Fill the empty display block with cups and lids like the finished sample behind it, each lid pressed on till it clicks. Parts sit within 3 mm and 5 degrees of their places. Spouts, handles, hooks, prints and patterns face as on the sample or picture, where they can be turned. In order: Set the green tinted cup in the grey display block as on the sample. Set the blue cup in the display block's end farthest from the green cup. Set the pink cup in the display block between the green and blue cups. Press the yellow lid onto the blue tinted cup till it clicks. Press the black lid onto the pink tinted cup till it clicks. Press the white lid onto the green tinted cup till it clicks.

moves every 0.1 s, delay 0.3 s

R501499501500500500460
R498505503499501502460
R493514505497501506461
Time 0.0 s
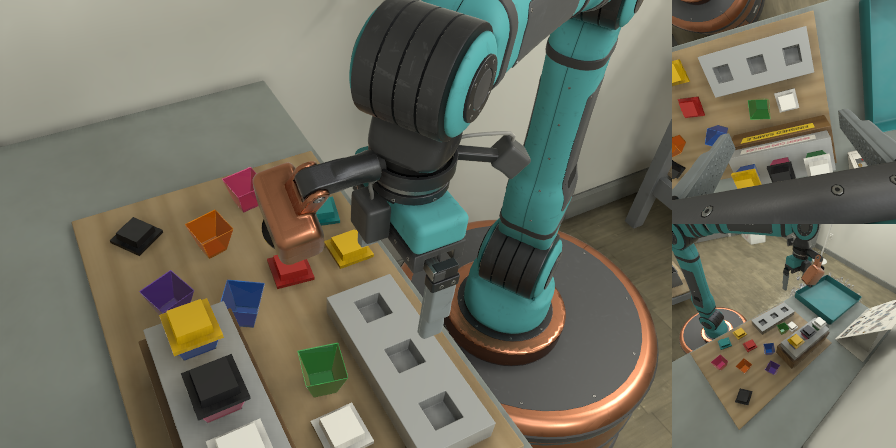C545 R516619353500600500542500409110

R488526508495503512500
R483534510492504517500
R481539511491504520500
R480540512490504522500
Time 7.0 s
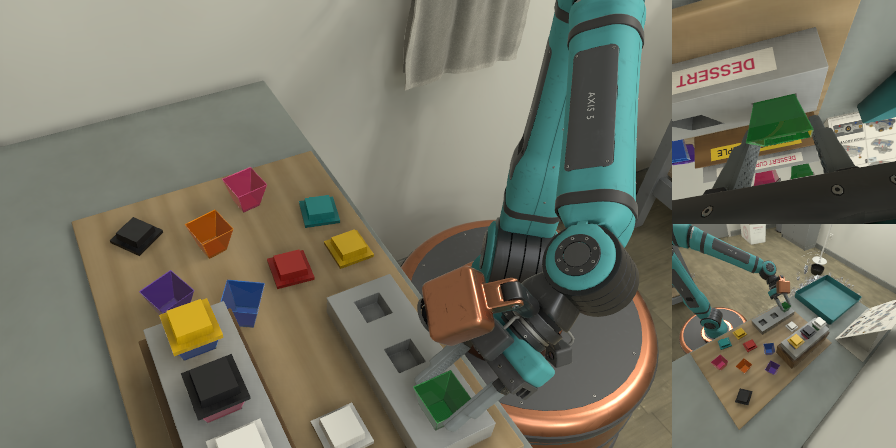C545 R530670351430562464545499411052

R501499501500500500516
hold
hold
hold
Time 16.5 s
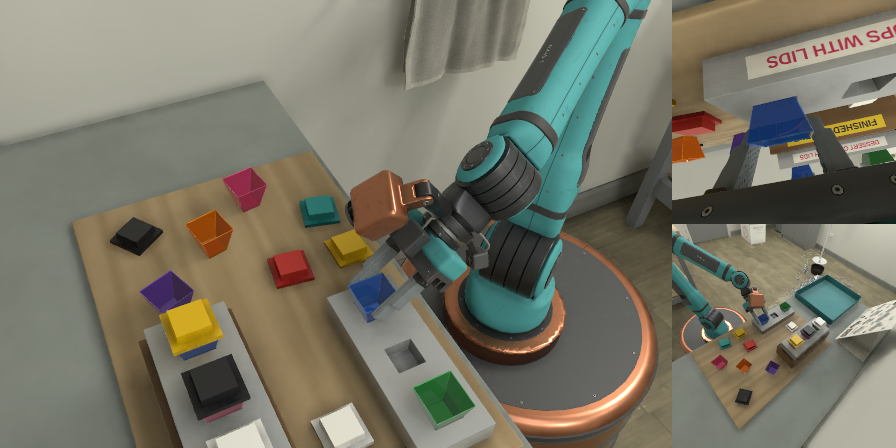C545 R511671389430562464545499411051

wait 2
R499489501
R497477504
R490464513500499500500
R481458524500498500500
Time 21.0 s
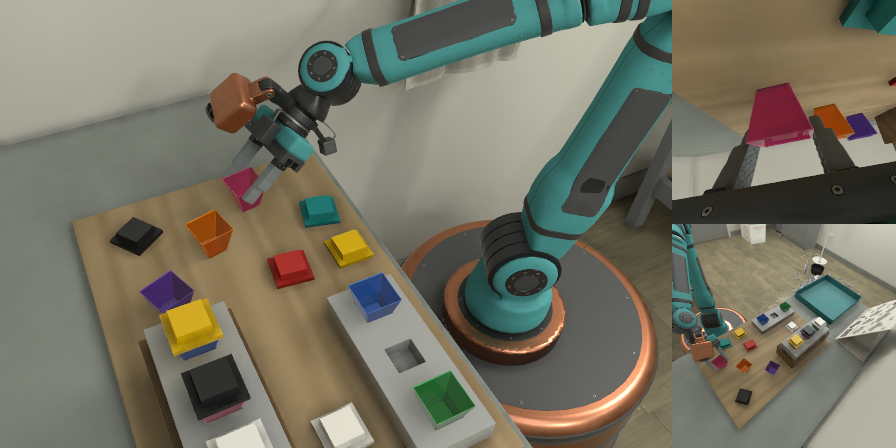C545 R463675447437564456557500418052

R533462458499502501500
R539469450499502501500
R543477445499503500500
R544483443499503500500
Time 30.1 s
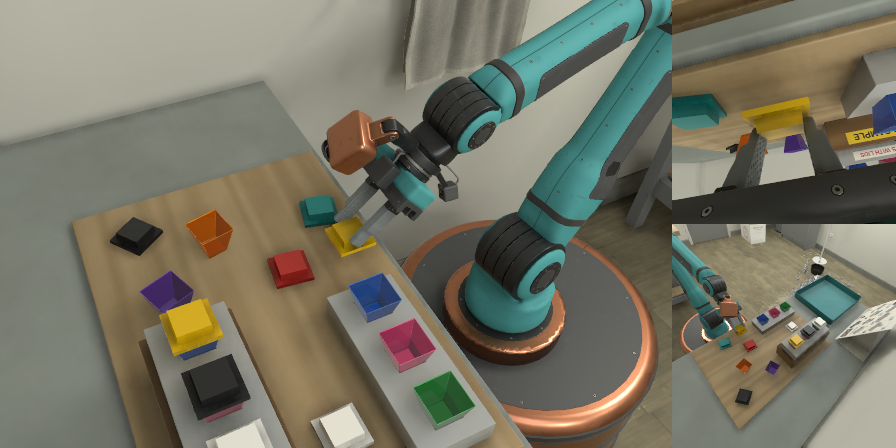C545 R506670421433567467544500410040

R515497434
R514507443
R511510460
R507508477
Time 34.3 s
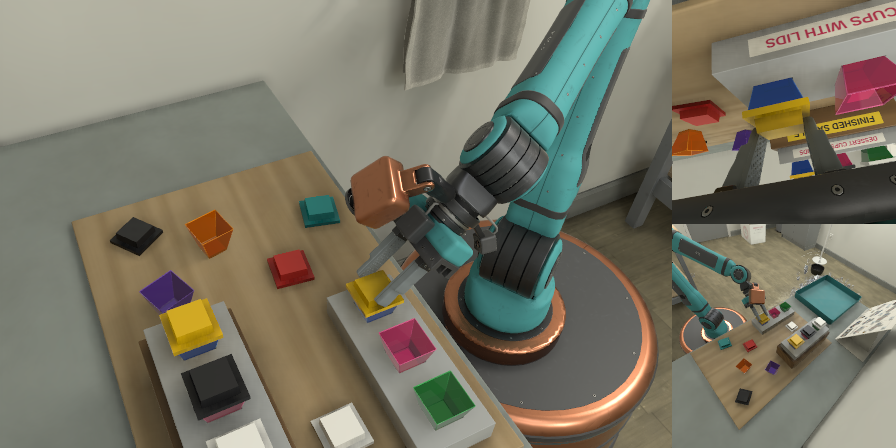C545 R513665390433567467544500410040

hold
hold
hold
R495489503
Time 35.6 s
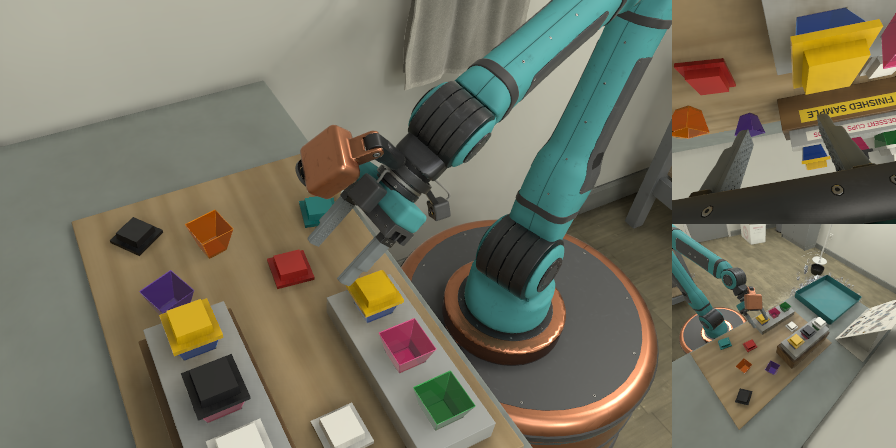C545 R497659396436567461552500414069

R439502527498487503500
R438503528498486503500
R435503529498485503500
R433504530498485503500
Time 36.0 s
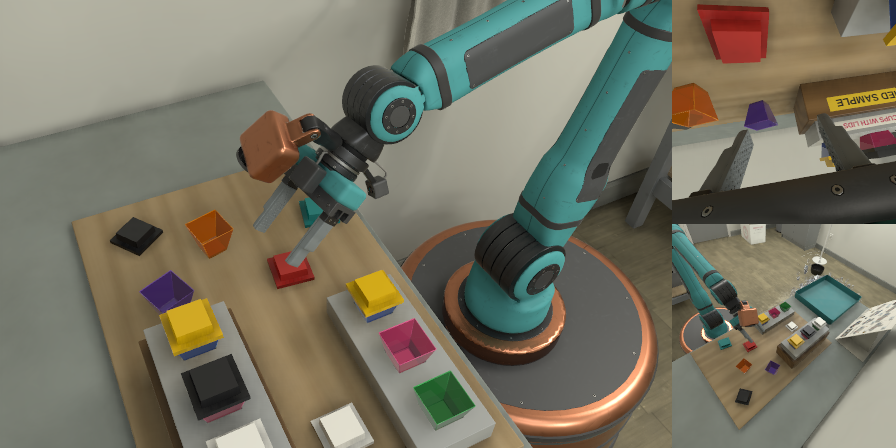C545 R481660403440566454560500420069

R431504530498485503500
R431504531498485502500
R431505531498485502500
R432508531498486502500
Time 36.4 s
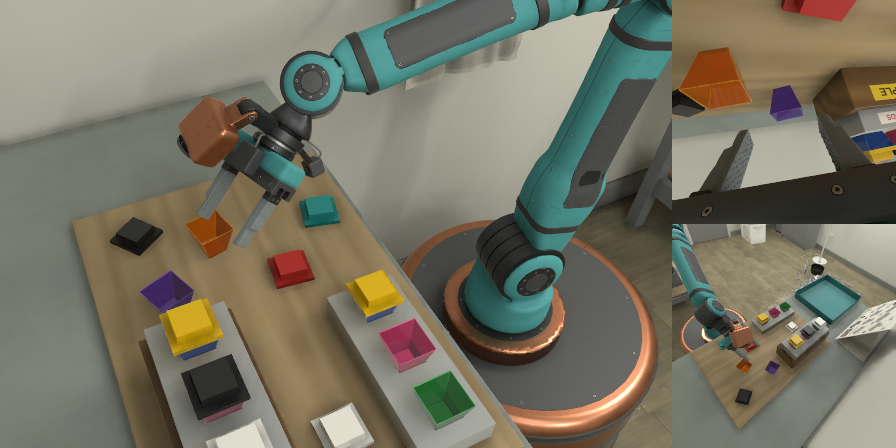C545 R459661413448564443573500432069

R433514530498486502500
R442521526499488502500
R456527520499491501500
R473526513499494501500
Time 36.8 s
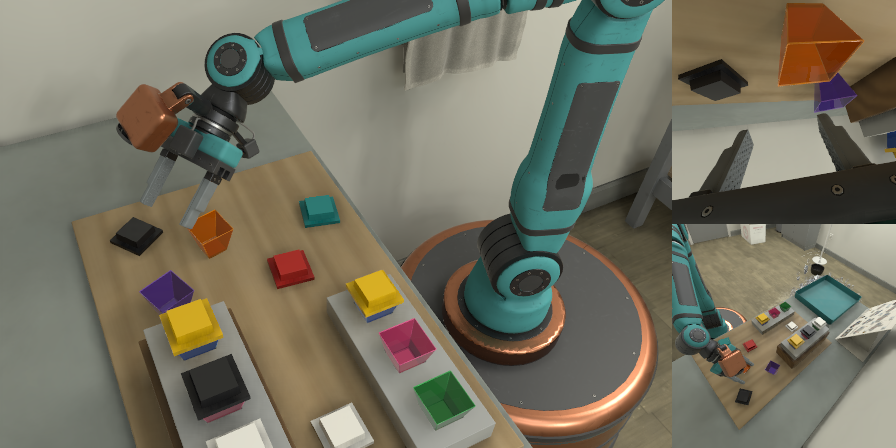C545 R438664422456562435583500444069

hold
hold
R500502500
hold
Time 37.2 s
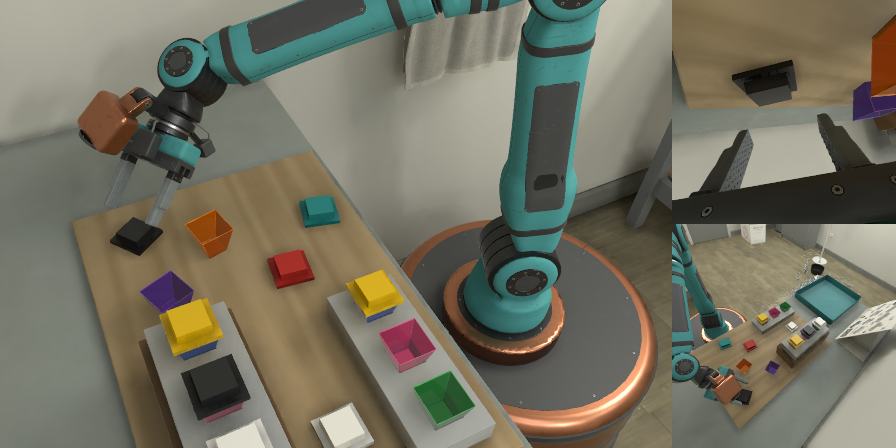C545 R425671428462560430588500452069

hold
hold
hold
hold
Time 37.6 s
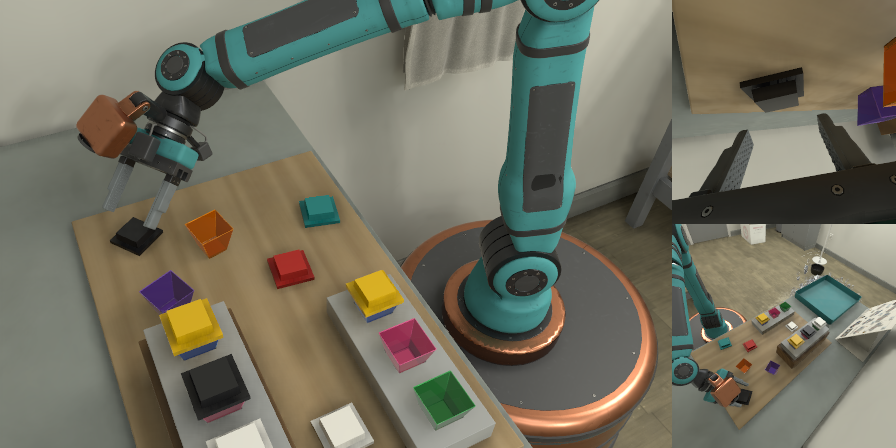C545 R424673428462560429588500453069

R501498499
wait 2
R501507500
R501516500
R501521500
R501520499
R502514499
hold
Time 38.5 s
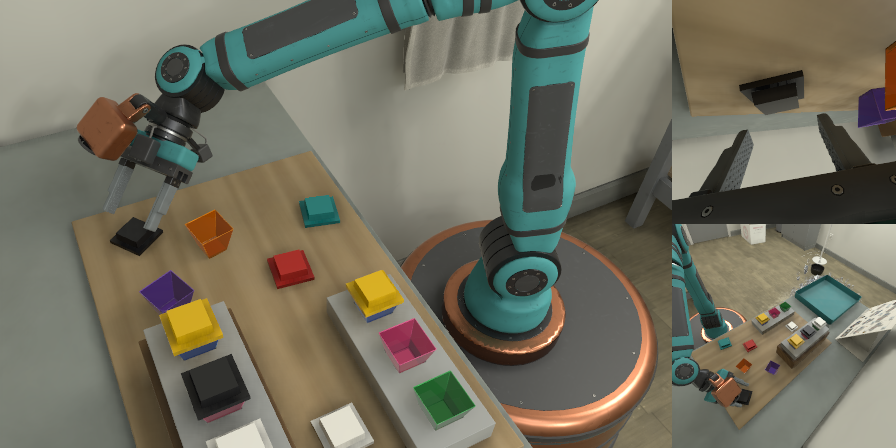C545 R424674428462560429588500453069

hold
hold
R501499500
hold
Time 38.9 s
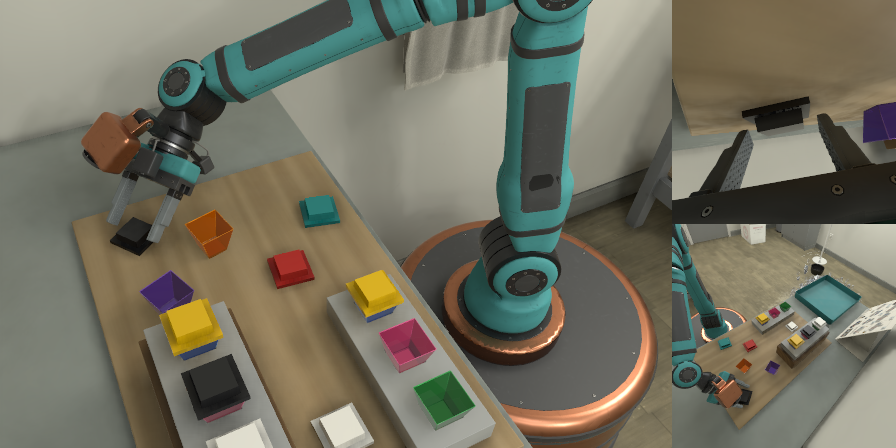C545 R424680428462560429588500453069

R501499500500499500462
hold
hold
R501498500
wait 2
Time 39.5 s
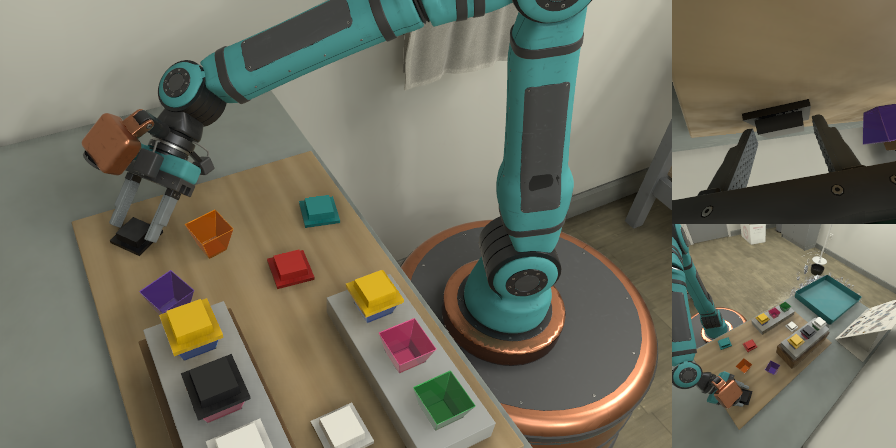C545 R424680428463560429589500453048

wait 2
R502487499
R504474498500501500500
R510457494500503500500
R519447489500505500500
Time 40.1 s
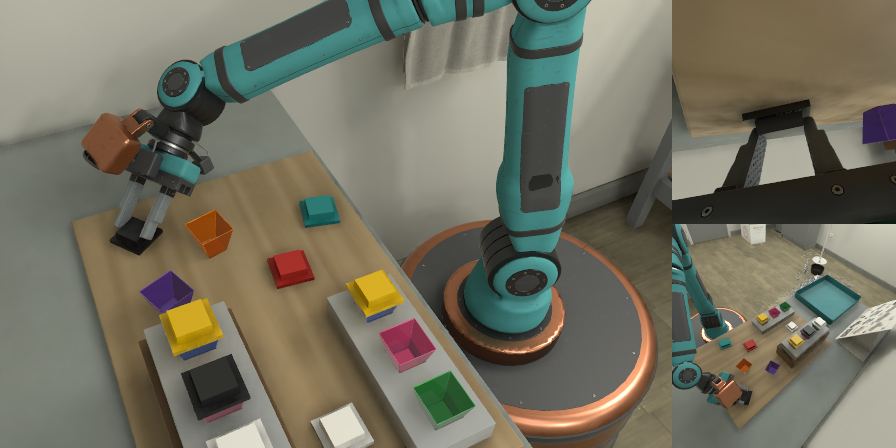C545 R424680428463560429589500454040

R531446482500507500500
R542452476500509501500
R552464470500510501500
R558476466500510501500
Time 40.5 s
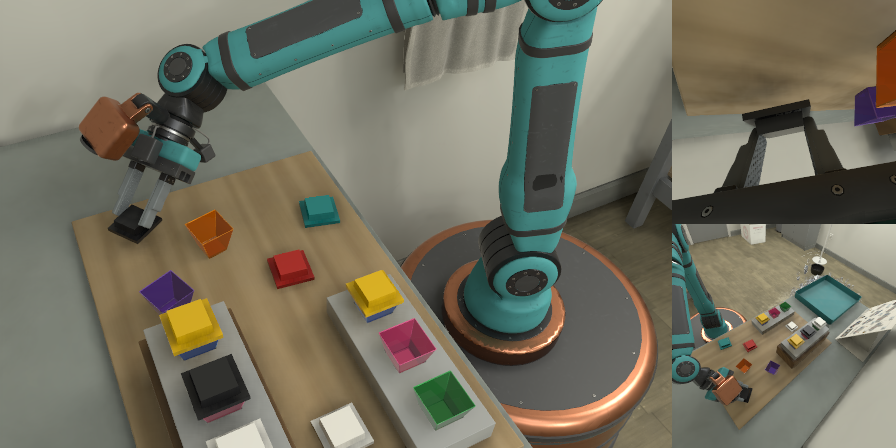C545 R426671427462560430588499452040

R562485464500510500500
R564490463500510500500
R564492464500511500500
R564493464500511500500
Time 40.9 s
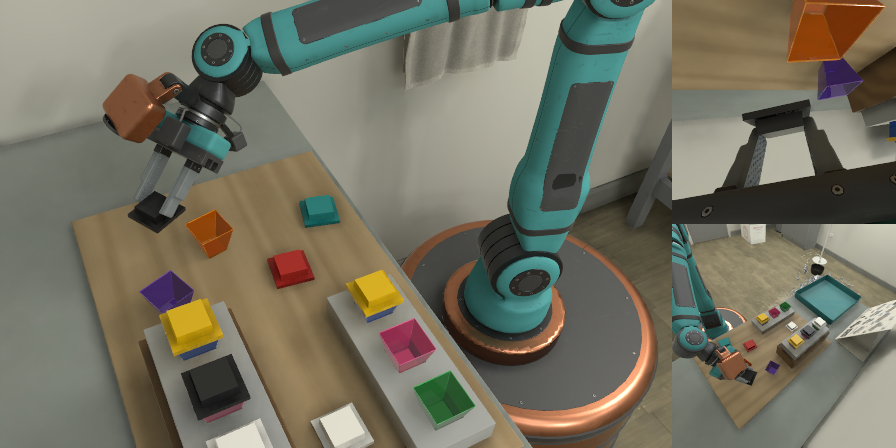C545 R439658419455560434583500444040

R564493464500511500500
R564493464500511500500
R562493466499511500500
R559493467499511500500
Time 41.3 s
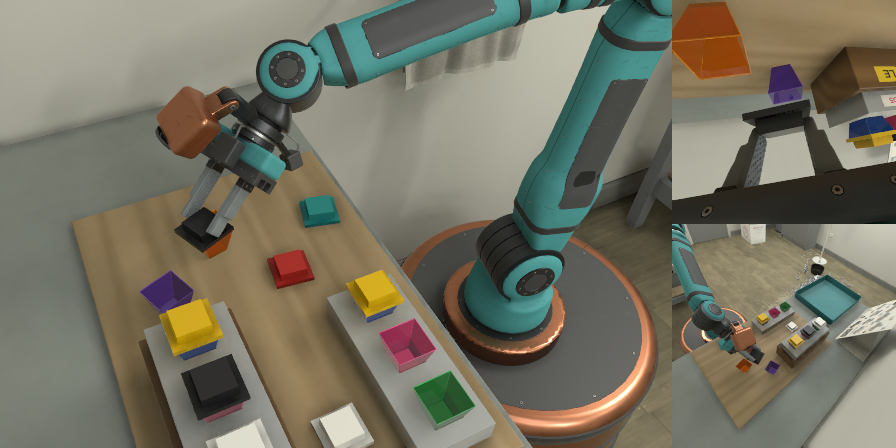C545 R458656408448560440576500434040

R557494468499510500500
R555494469499510500500
R555494469500509500500
R555493469500509500500
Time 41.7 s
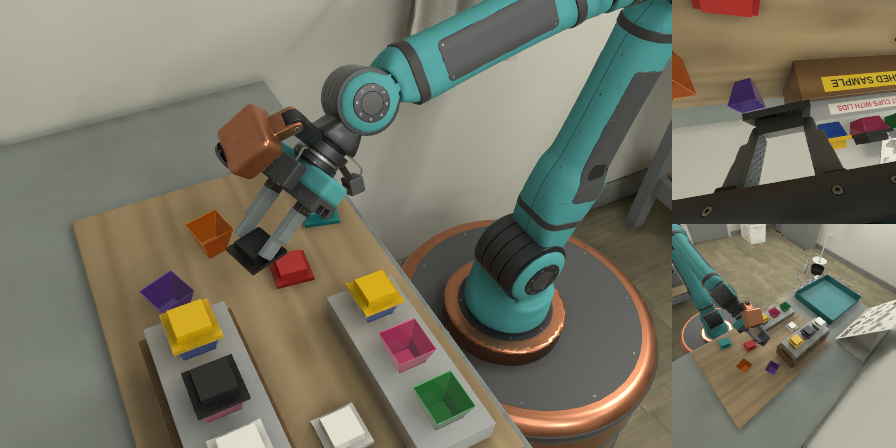C545 R477654397441560447567501426040

R556493468499510500500
R557494468499510500500
R557497468499510500500
R558504468499509500500
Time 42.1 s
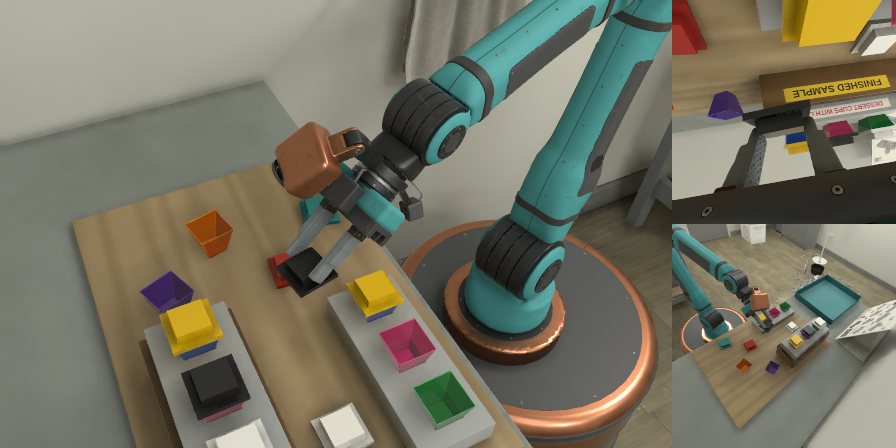C545 R493653387436561453560501420040

R556513469499509500500
R545523475500508500500
R532529482500506500500
R518524490
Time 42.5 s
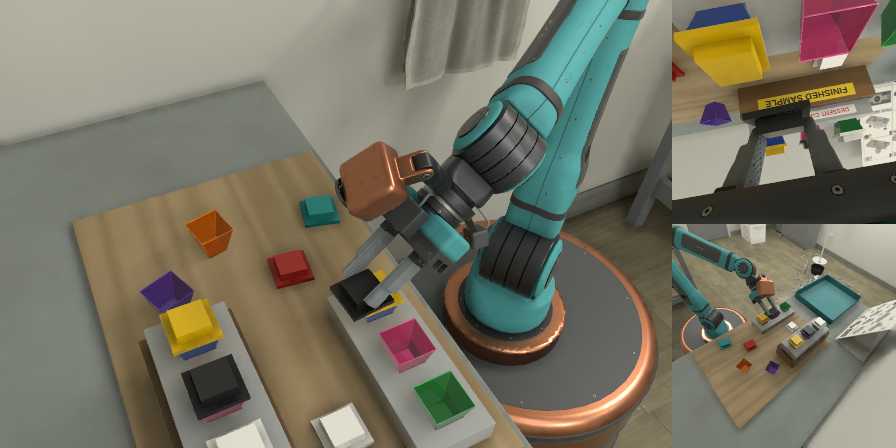C545 R510652377431560460551501414040

R509515496
hold
hold
hold
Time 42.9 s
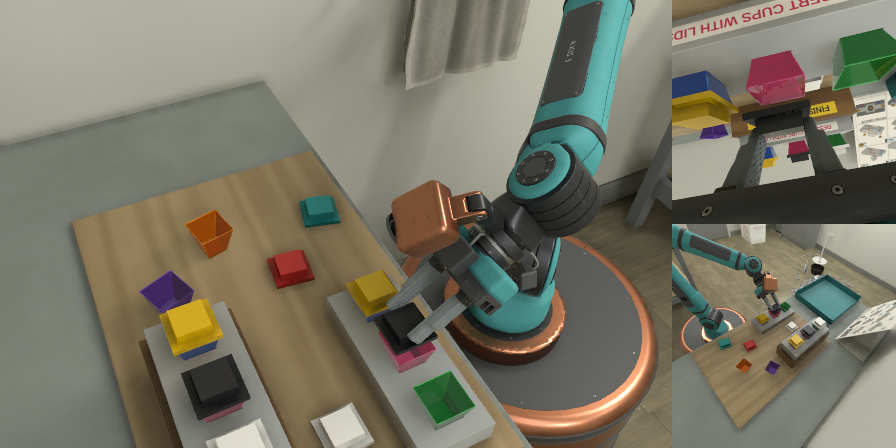C545 R522660371428560464545500411040

hold
hold
hold
R500499501
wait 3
R501503501
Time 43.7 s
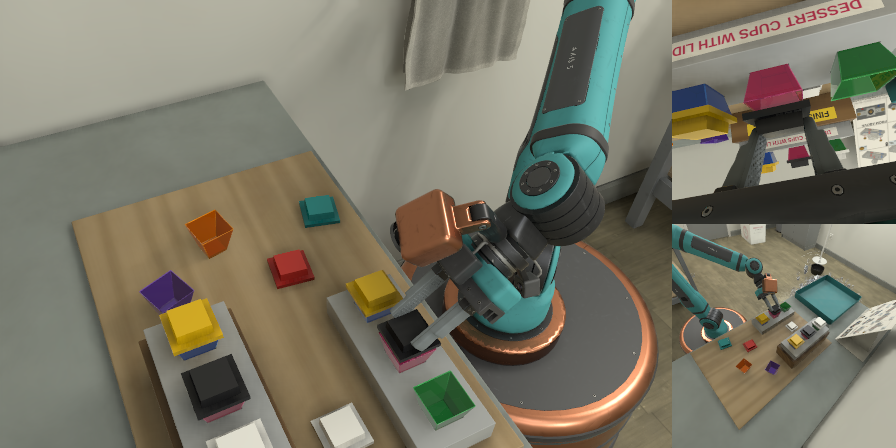C545 R523661370428560465544500410040

R501507501
R501509501
R501508501
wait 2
R501501500
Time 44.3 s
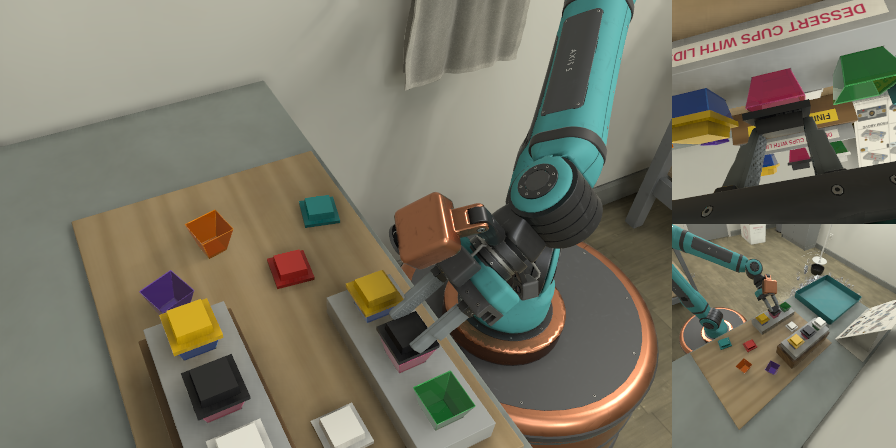C545 R523663371428560465544500410040

hold
hold
hold
R500501501
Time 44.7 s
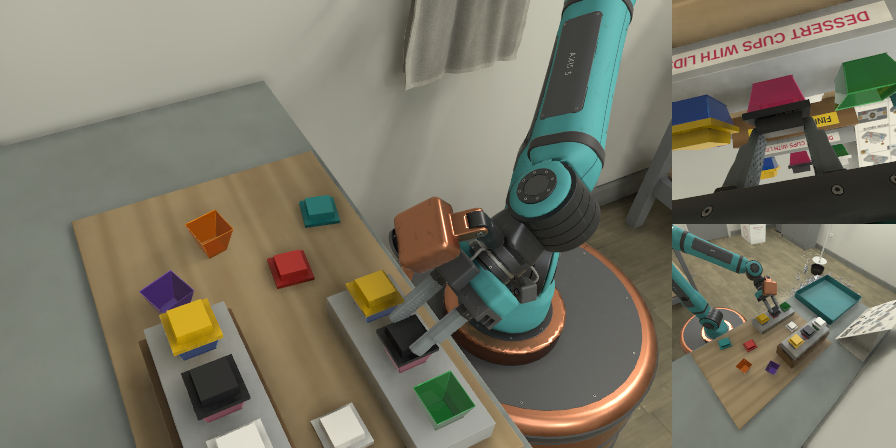C545 R523665371428560465544500410040

R500503500
R499506500
R499508499
R498509499
R498510499
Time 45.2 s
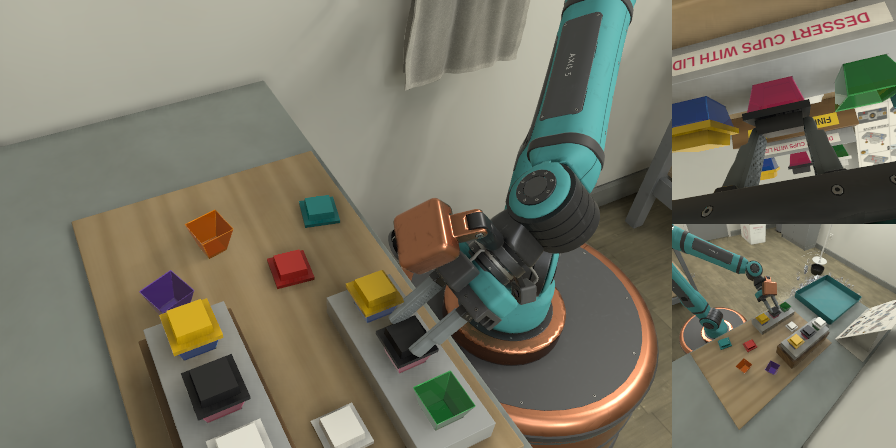C545 R522665371428560464544500410040

hold
R498508499
R499504500
R500500500
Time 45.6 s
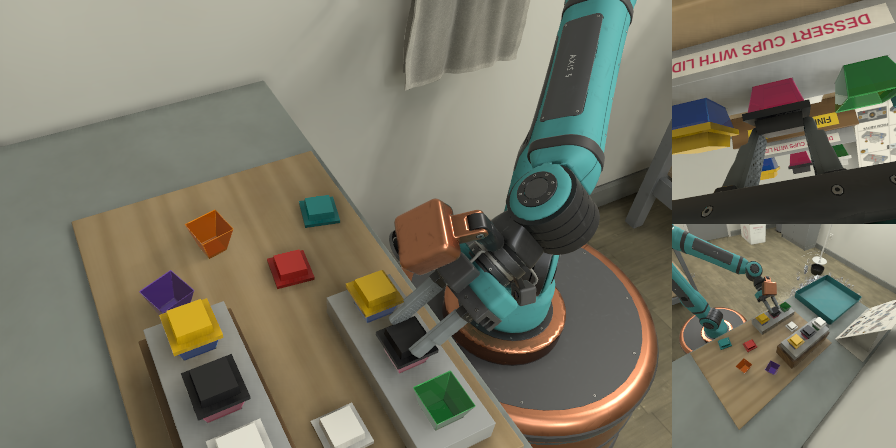C545 R522665371428559464544500410040

R501499501
hold
hold
hold
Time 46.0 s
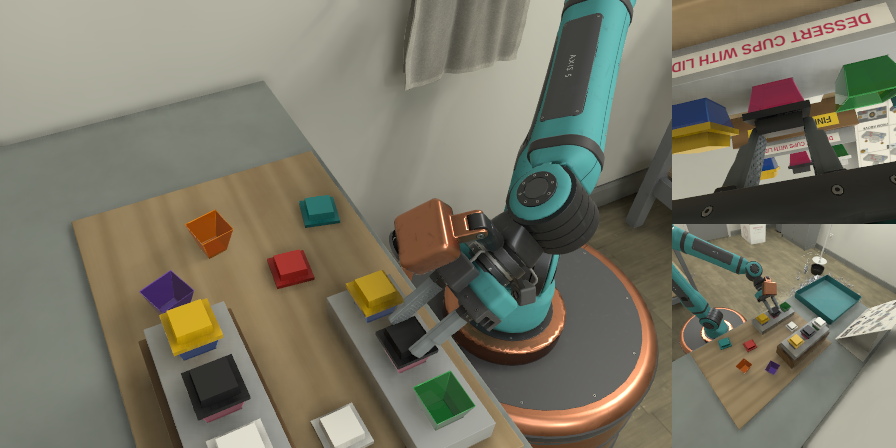C545 R522665371428559464544500410040

R501500501501501499528
hold
hold
R501499500500500500500
hold
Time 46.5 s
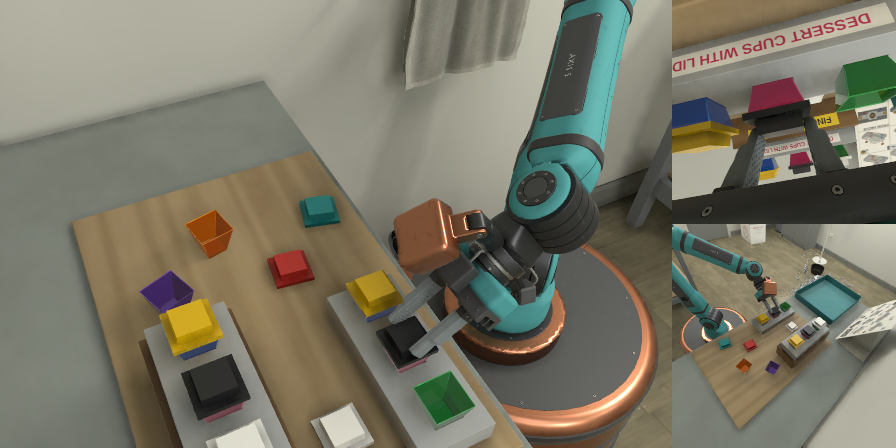C545 R522665371428560465544500410052

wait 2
R497488498
R494479494500499500500
R489475489500492500500
R487477485500485500500
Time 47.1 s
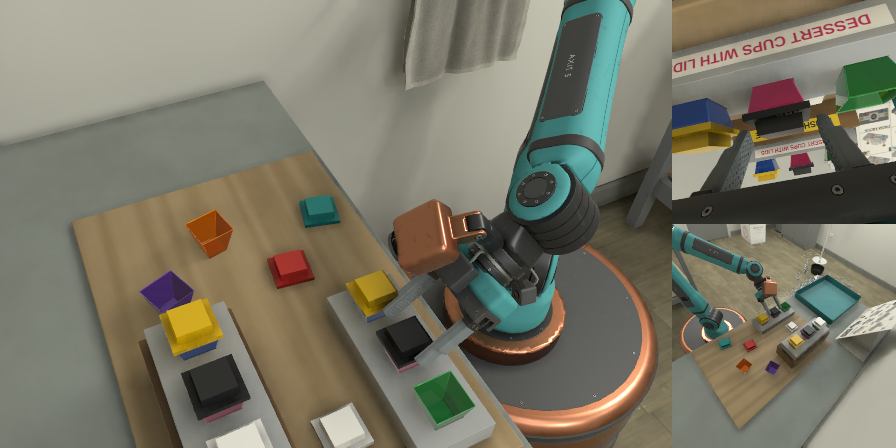C545 R522665371428560465544500410068

R486483483500479500500
R486487482500476500500
R486490483499475500500
R487493484499476501500
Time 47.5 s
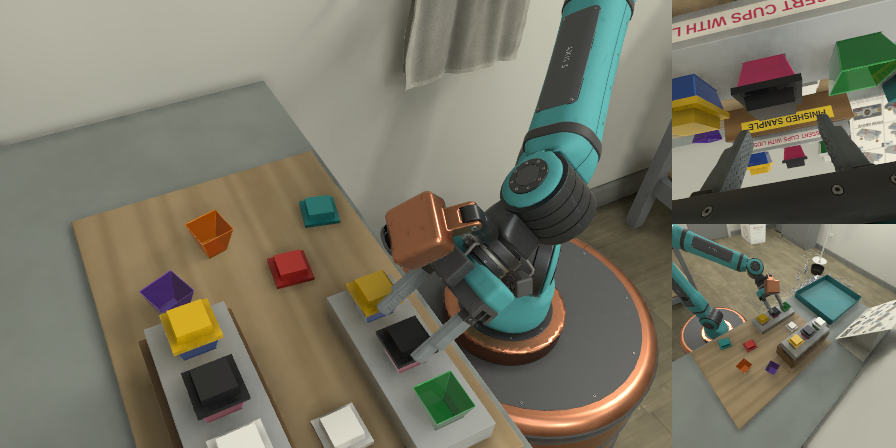C545 R520661369430561463547500412068

R487494485499477501500
R488495486499478501500
R489495486499478501500
R490496487499478500500
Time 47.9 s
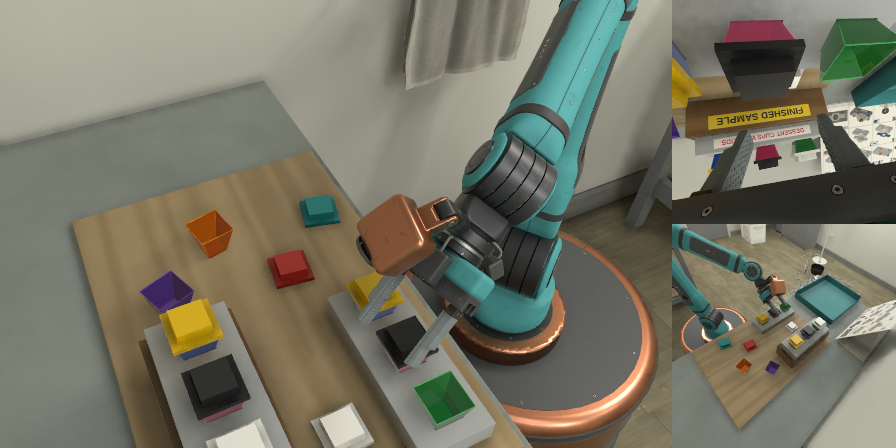C545 R515657363443562446569500428068

R490498486499477500500
R490499486499476500500
R490500485499475501500
R490501486499474501500
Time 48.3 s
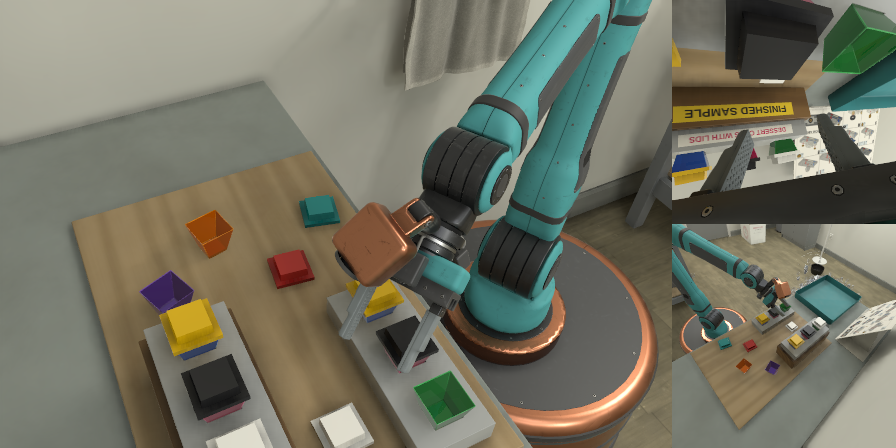C545 R512656358457561434584500445068

R491503486499474501500
R491505487499473500500
R492507488499473500500
R493510489499474500500
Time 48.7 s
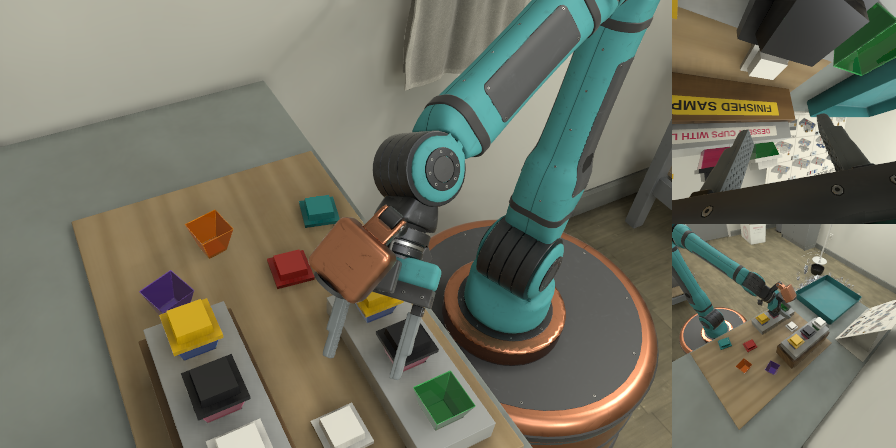C545 R509657354475561425595500468068

R494512491499474500500
R496516493500474500500
R497518495500474500500
R499521496500474500500
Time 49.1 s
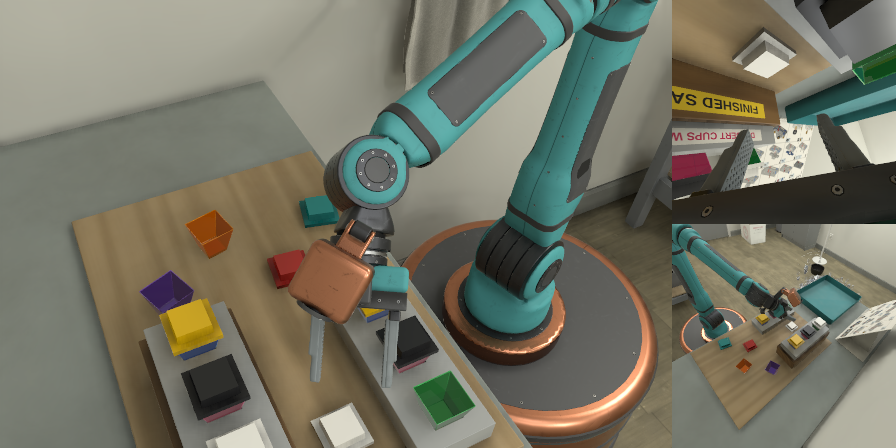C545 R506659350496561421600500495068

R500522498500475500500
R502523499500476500500
R502522500500480499500
R502517501500486499500
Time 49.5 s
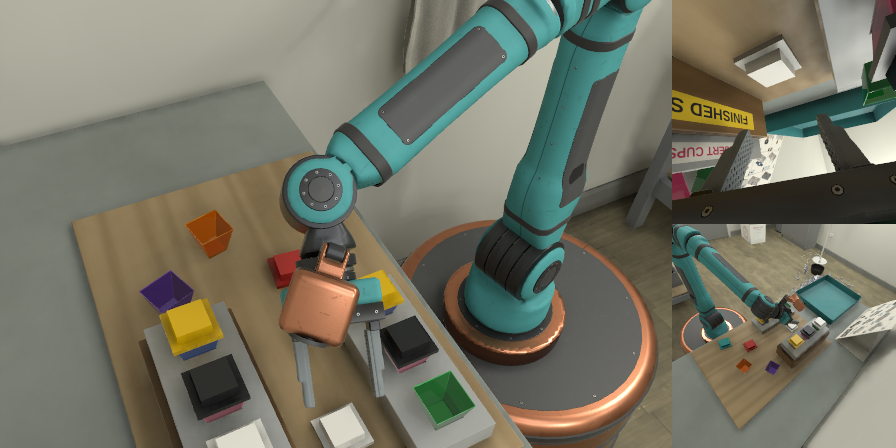C545 R504664348514561422598500518068

hold
hold
hold
hold
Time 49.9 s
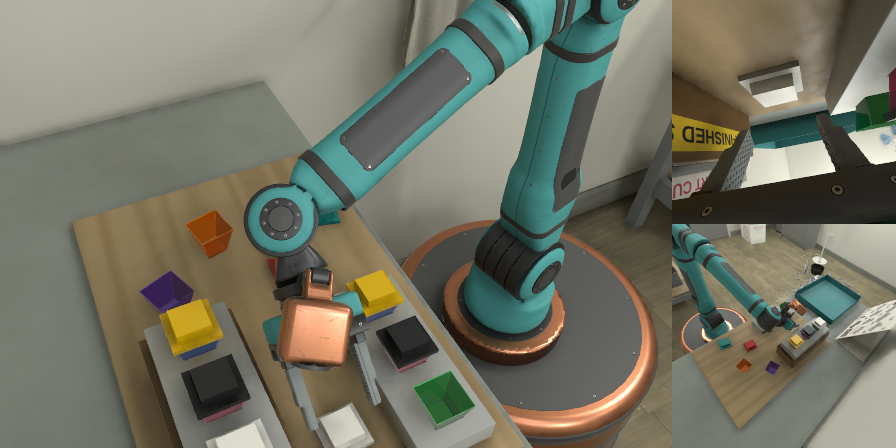C545 R505671347533561428591500541068

R500500501
R501508501
R501516501
R501521500
R500520500
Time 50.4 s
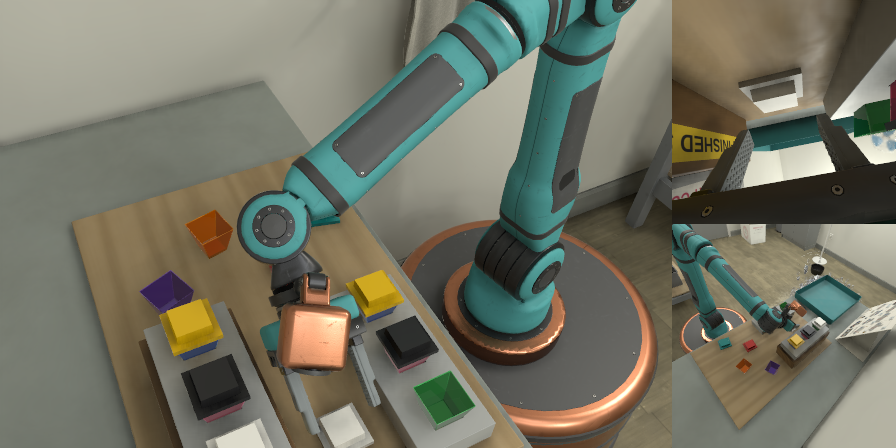C545 R505673348536561429589500545068

R500514501
R501507501
R501502501
hold
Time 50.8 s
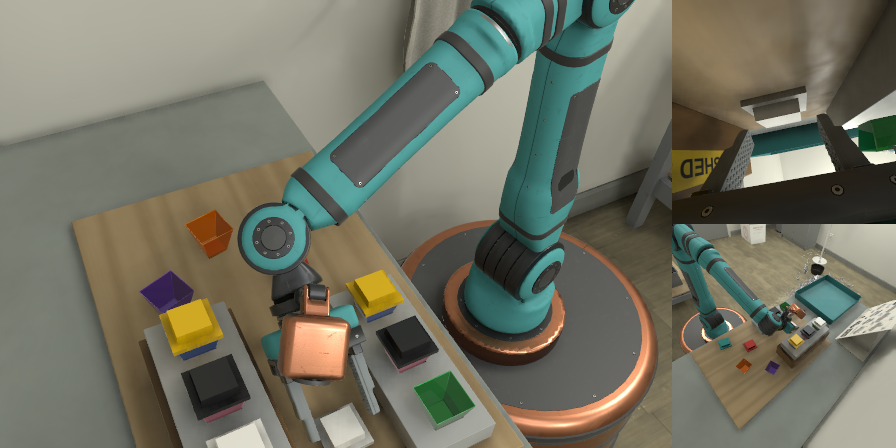C545 R505678347536561429589500545068

hold
R501499501500500501463
hold
hold
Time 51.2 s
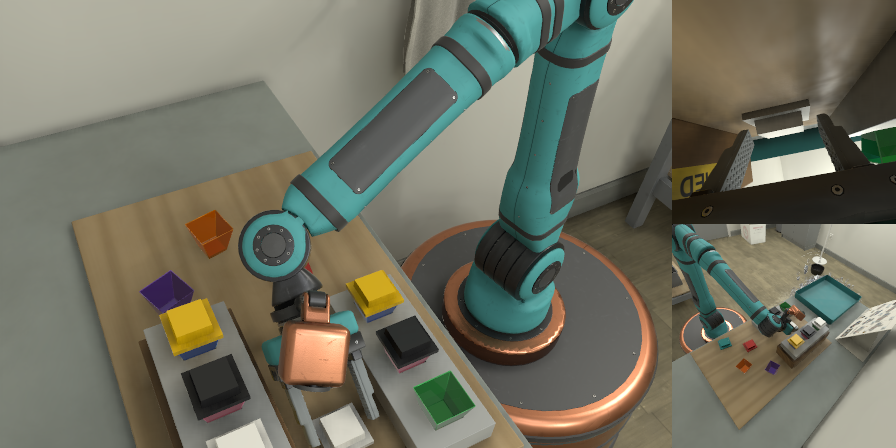C545 R505680347536561429589500545068

R500499501500500500500
hold
hold
hold
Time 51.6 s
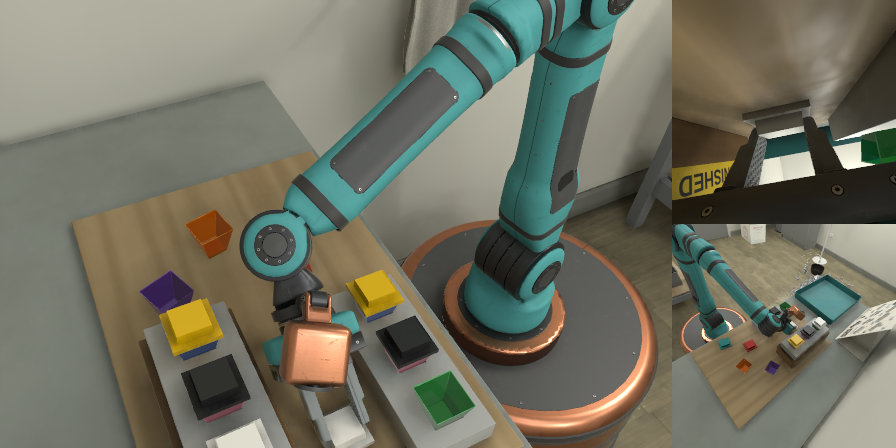C545 R505680348536561429589500545040

R501487501
R501475501500502500500
R500464500500508500500
R498460500500515500500
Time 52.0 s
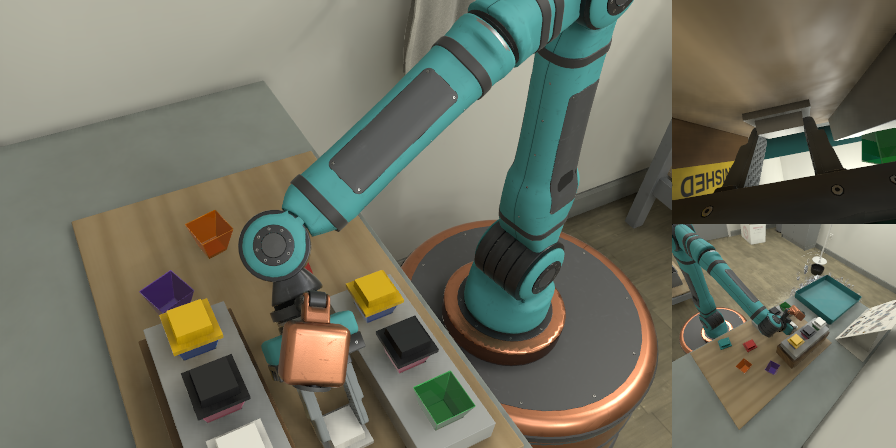C545 R505680348536561429589500545040

R497462499500521500500
R497463499499524500500
R499466500499525500500
R500467500499526501500
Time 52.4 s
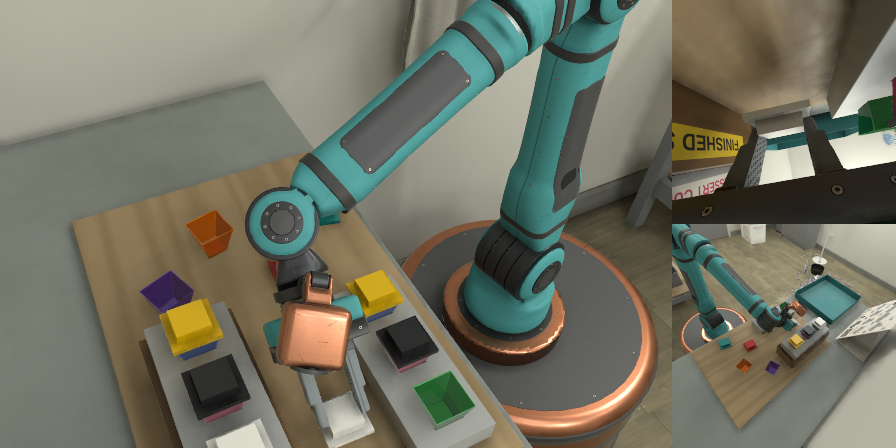C545 R504671347530561427593500538040

R503469501500526501500
R506471501500526501500
R509474502500526500500
R513477502500526500500
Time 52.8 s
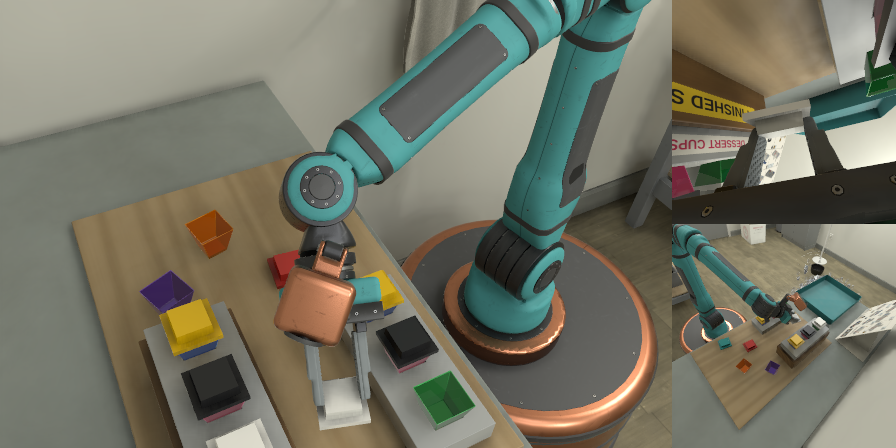C545 R504661347510561422599500513040

R516482503500526500500
R519487503500526501500
R521492504500526501500
R522496503499525501500
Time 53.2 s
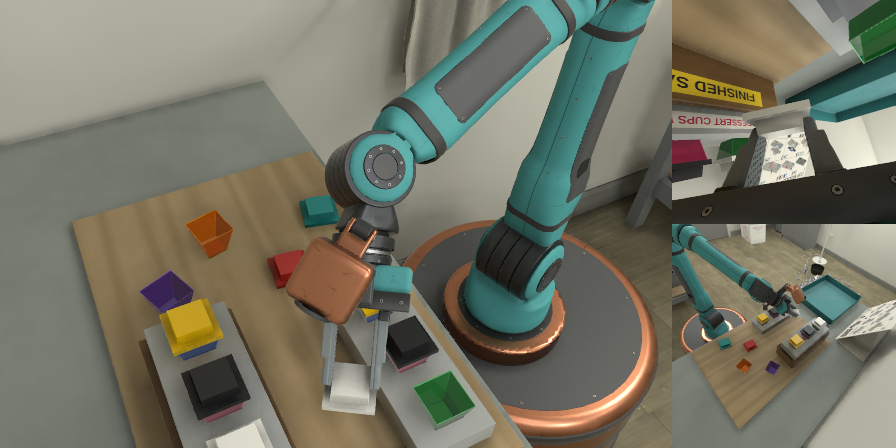C545 R506654347489562422599499485040

R521499503499523500500
R520502503499522500500
R520503503499521500500
R520504504500521500500
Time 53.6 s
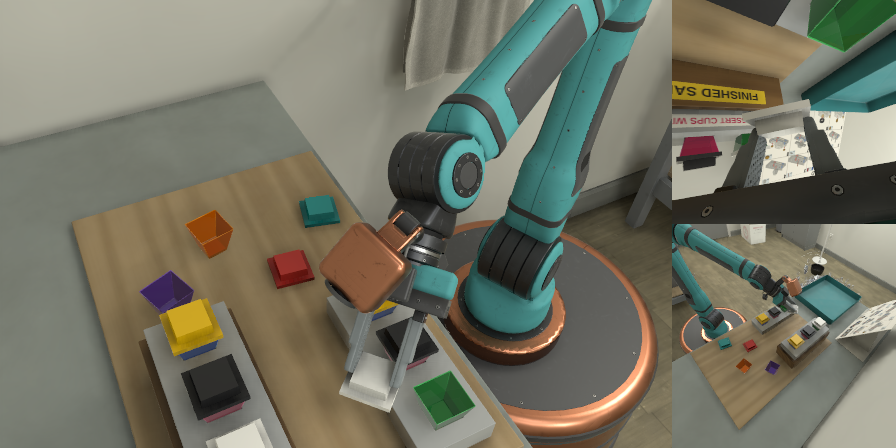C545 R512652348468562428591500460040

R520505504500521500500
R521507505500523500500
R522508505500525501500
R524510505499526501500
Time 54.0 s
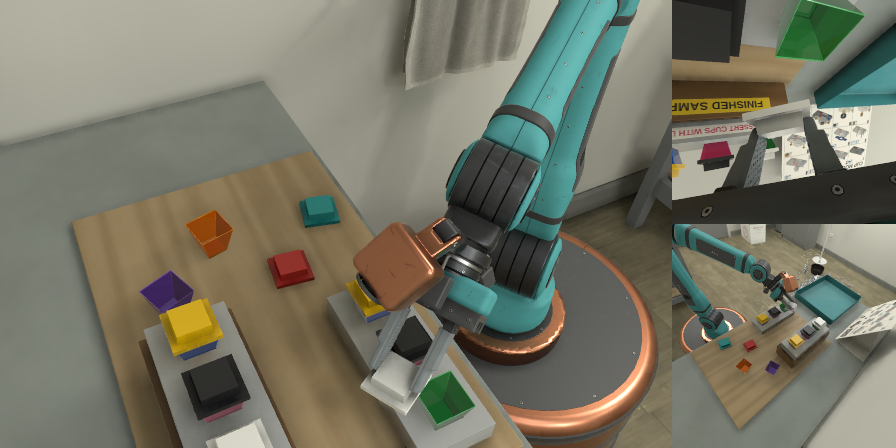C545 R518653349453562437580500441040

R526511506499526501500
R525514506499524501500
R522516505499521501500
R516513504500515501500
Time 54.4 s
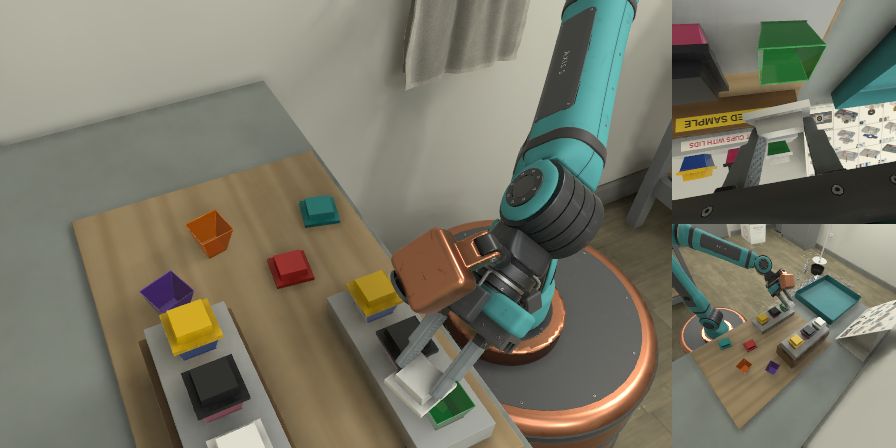C545 R525656350439562450563500423040

hold
hold
hold
hold
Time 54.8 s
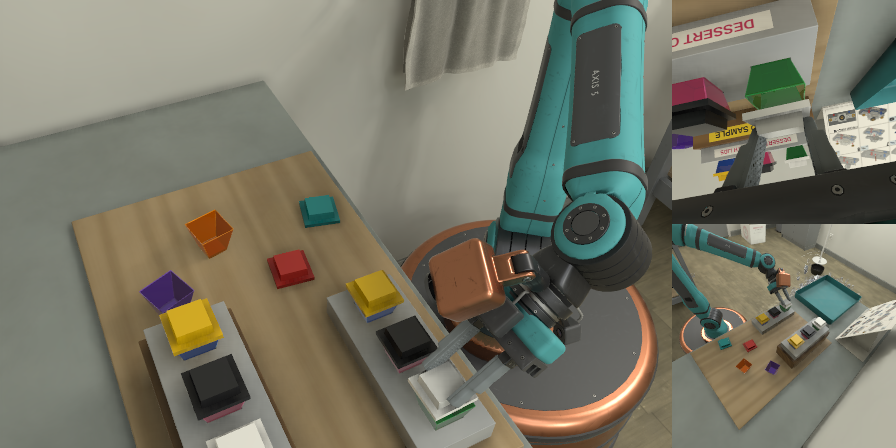C545 R531661351429561464546500411040

hold
R501503500
R501506500
R501509500
R501508501
R501506501
